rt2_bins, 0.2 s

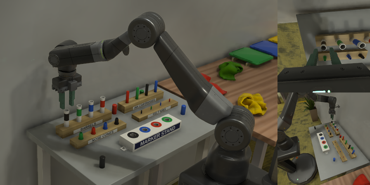R 691 206 137, 0 0 -100, 0 -100 0, 34. Base. Camera -517 1135 960, 60 -67 -44, -72 -69 8

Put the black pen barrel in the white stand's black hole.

0 128 128 128 127 128 130 176 128 128 128
